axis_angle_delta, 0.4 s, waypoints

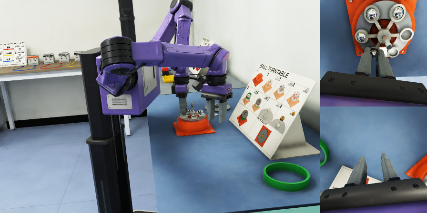R 441 -261 1011, 0 0 -100, -89 46 0, 34. L 267 24 945, 0 0 -100, 9 -100 0, 16. Base. Camera 533 -1302 1385, -26 92 -30, 97 25 -7

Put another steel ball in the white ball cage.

right position: 0.0 0.0 0.0
left position: 0.0 0.0 -0.3; rotation: -0.70 -0.68 0.22 0.1; gripper: 3.1
base: 0.0 0.0 0.0
